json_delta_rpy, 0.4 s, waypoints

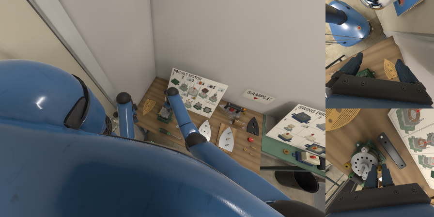R 474 137 106, 0 0 -100, 88 -47 0, 16. L 298 351 157, 1 0 -100, 61 79 0, 94. Base. Camera 88 25 903, 41 19 -89, 42 -91 0

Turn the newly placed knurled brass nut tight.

{"right": {"position": {"x": 0.7, "y": 1.4, "z": -0.8}, "rotation": {"roll": 0.0, "pitch": 0.1, "yaw": 43.4}, "grip": 0.29}, "left": {"position": {"x": 0.1, "y": 0.5, "z": -0.3}}, "base": {"forward": -0.1, "left": 0.1, "turn_left": 0.0}}
